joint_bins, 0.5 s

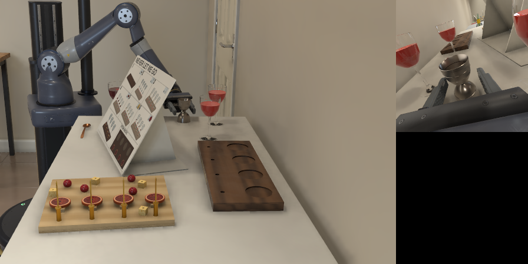R joints -67 62 83 -100 70 -35, 468 425 862, 98 -6 -18, -6 -100 0, 64. Torso joints 442. Base. Camera 2107 -201 1348, -88 37 -31, 38 93 3

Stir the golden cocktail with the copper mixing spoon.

98 99 140 180 159 125 149 128 128 128 128
